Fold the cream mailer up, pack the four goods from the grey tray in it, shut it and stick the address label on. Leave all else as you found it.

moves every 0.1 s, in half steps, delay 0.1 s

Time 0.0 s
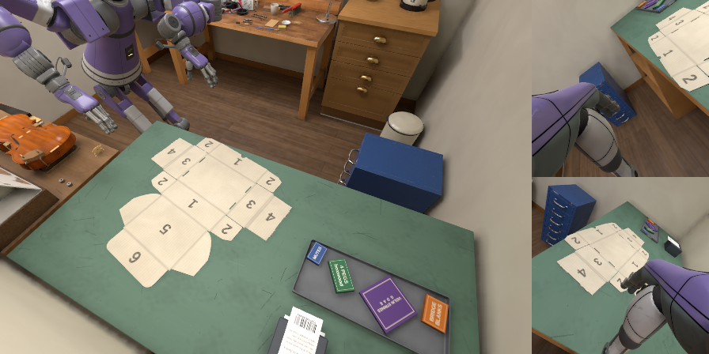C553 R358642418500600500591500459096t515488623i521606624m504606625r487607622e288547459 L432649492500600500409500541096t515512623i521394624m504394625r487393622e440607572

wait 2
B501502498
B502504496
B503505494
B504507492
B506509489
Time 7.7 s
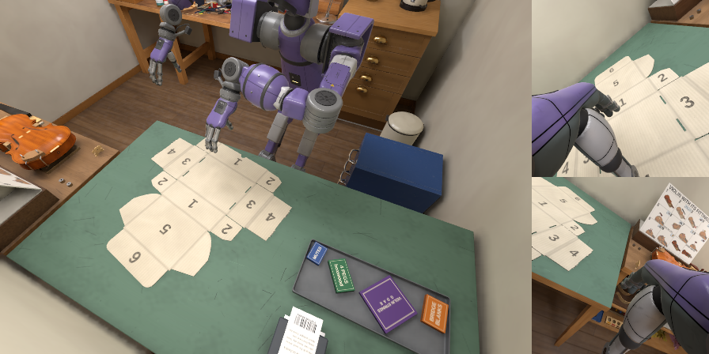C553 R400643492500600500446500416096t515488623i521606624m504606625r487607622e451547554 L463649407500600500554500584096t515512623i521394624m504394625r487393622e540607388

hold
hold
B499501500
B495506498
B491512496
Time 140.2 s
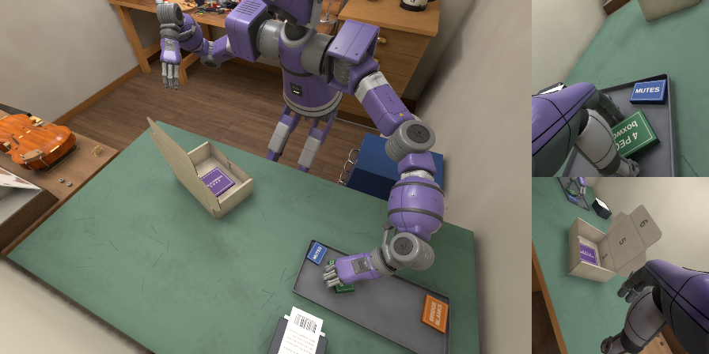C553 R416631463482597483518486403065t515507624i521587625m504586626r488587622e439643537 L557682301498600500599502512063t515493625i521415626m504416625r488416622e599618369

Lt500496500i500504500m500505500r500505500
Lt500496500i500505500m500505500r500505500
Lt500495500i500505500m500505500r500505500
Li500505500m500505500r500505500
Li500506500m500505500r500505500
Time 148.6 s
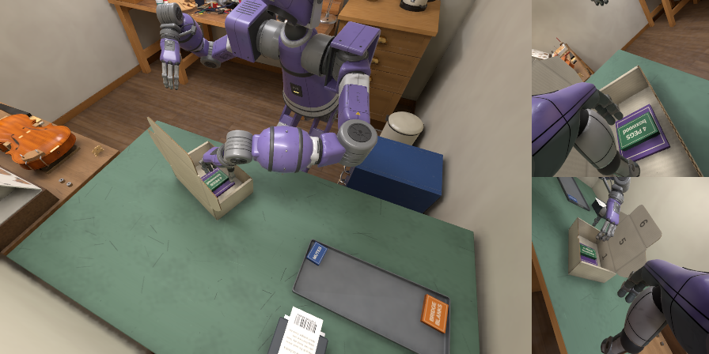C553 R416631463482597483518486403065t515507624i521587625m504586626r488587622e439643537 L469658373497600498581501441066t515493625i521412626m504412625r487410622e561611362

L586488434495470502500e596490503
L589490433495470502500e596486510
L592494430496468500500
L592496430496468500500
L592500430494468500500
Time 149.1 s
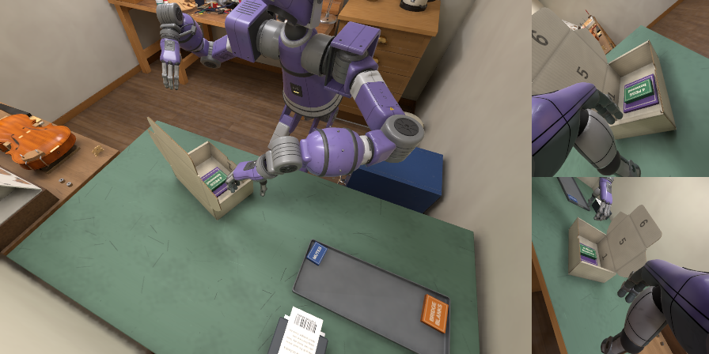C553 R416631463482597483518486403065t515507624i521587625m504586626r488587622e439643537 L492655355497600493594500466070t515496625i521411626m504411625r487410622e587608364

L593500428493470501500
L590502429494470500500
L592504430494468498500e563488531
L589504431494468498500e553486529
L588506430494470500500e549490529
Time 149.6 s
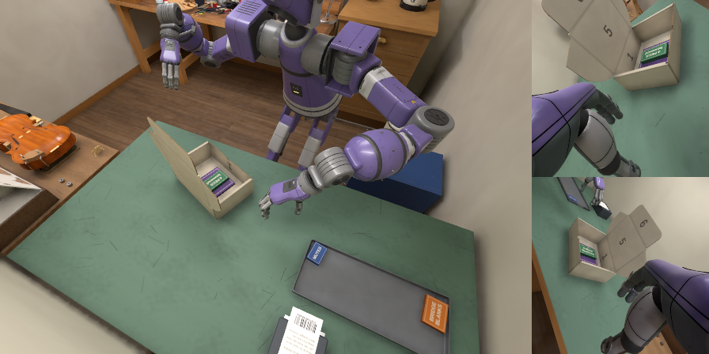C553 R416631463482597483518486403065t515507624i521587625m504586626r488587622e439643537 L517655336500599487600499494070t515496625i521411626m504411625r487410622e607607371

L589508431494470498500e539494525
L589508433495470496500e532496522
L589506433495468496500e528494520
L589508433495468496500
L593508433495468496500
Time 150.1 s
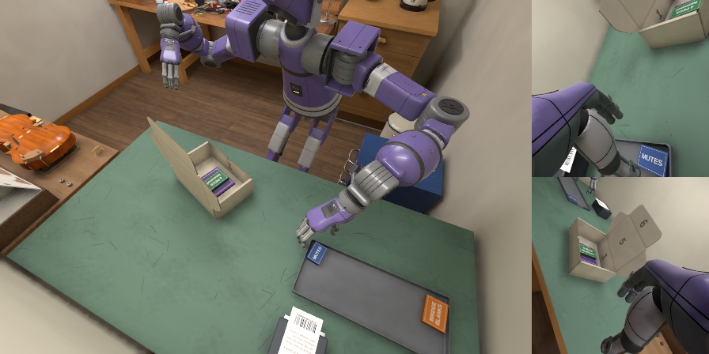C553 R416631463482597483518486403065t515507624i521587625m504586626r488587622e439643537 L541656318506598484598498522070t515496625i521411626m504411625r487410622e617605378

L593508433495468496500
L595508433493468495500
L593506437493468495500
L597506439493466497500
L594508442493468497500
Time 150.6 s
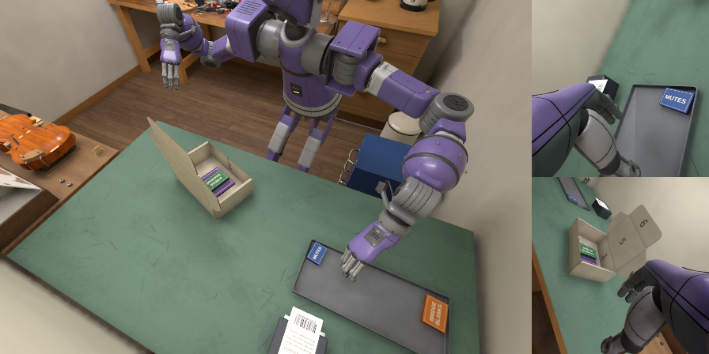C553 R416631463482597483518486403065t515507624i521587625m504586626r488587622e439643537 L566658301515597482587496549070t515496625i521411626m504411625r487410622e621604381

L597508443491468496500
L596506447491468496500
L599506450489466495500
L600506453486466496500
L600506457484468496500
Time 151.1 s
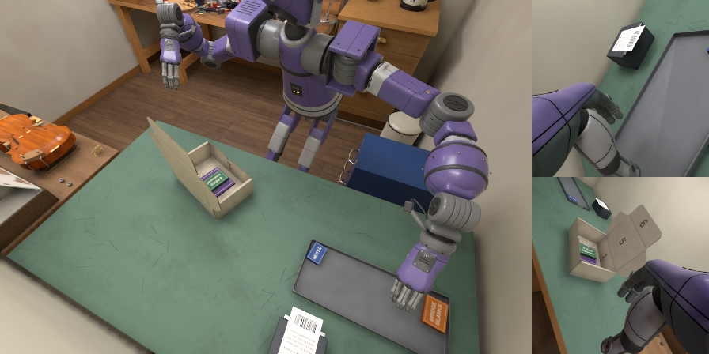C553 R416631463482597483518486403065t515507624i521587625m504586626r488587622e439643537 L591660287523596481568498573070t515496625i521411626m504411625r487410622e621605382

L592506462484470496500
L567506474488478497500
L531502487
L508500497
hold
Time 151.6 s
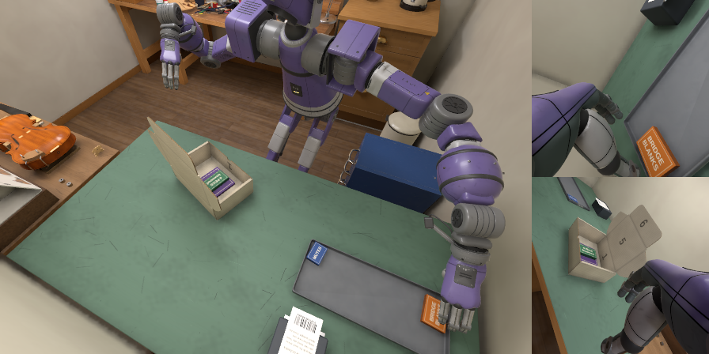C553 R416631463482597483518486403065t515507624i521587625m504586626r488587622e439643537 L611661279529593477551505586070t515496625i521411626m504411625r487410622e621606382

hold
hold
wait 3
L491522475494494498500t500507500i500493500m500493500r500493500
L485542448491490496500t500511500i500489500m500489500r500489500
L478556432488488497500
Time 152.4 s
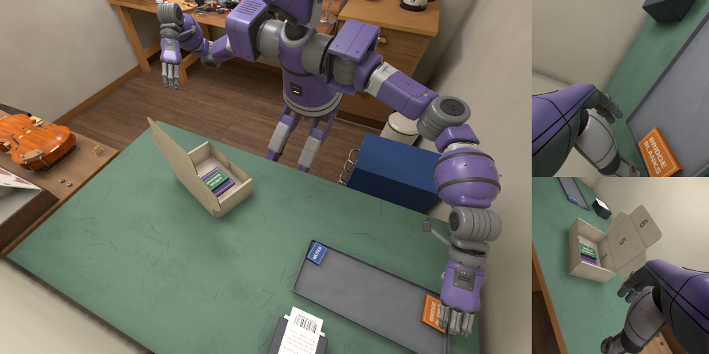C553 R417631464482597483518486403065t515507624i521587625m504586626r488587622e439643537 L610664275531592475549507587078t515499625i521407626m504407626r487406622e620607380

L481556436486490496500
L486552460491494496500
L496544483
L502534496498498499500
L501526498
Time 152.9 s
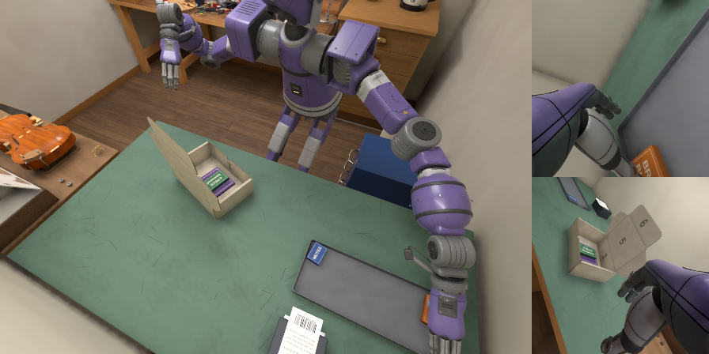C553 R416631463482597483518486403065t515507624i521587625m504586626r488587622e439643537 L607677265534589471544512589092t515507625i521399626m504400625r487399622e603617371

hold
L498508499
L494506498t503499500
L486506496t504498500
L474506494
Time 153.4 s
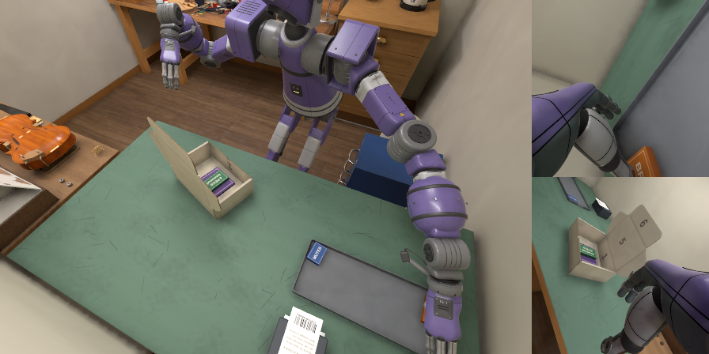C553 R416631463482597483518486403065t515507624i521587625m504586626r488587622e439643537 L607678264535589472544511589095t511509624i521400626m504400625r487399622e601618370

L465504490t506496501
L463504489t507495502
L469504491t508495502
L479504493t509495502
Lt510495502
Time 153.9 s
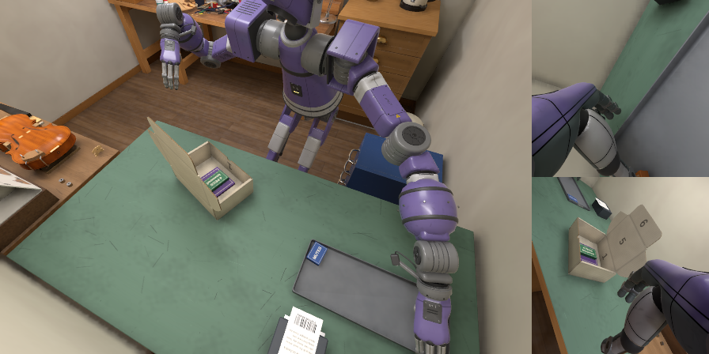C553 R416631463482597483518486403065t515507624i521587625m504586626r488587622e439643537 L599678262535589471544511589094t511508623i521400626m504400625r487399622e596619368

L494504498t510495502
L498498499t509495502
L501478498t508494502
L503458499t504495501
L500464500t498500500
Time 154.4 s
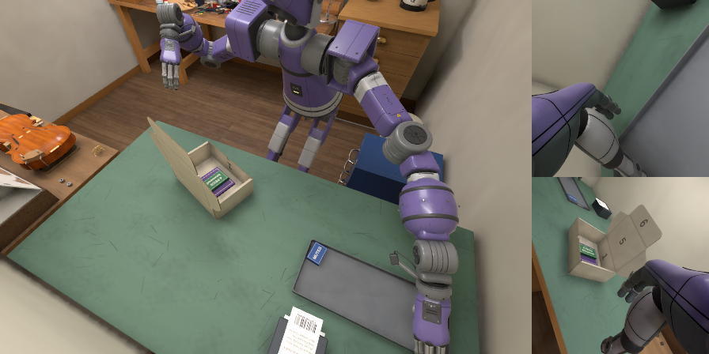C553 R416631463482597483518486403065t515507624i521587625m504586626r488587622e439643537 L599675262535589471544512589089t521504626i521400626m504400625r487399622e597618368

L500484500t494503499
Lt494504499
hold
L503500503
L517502516502502501500
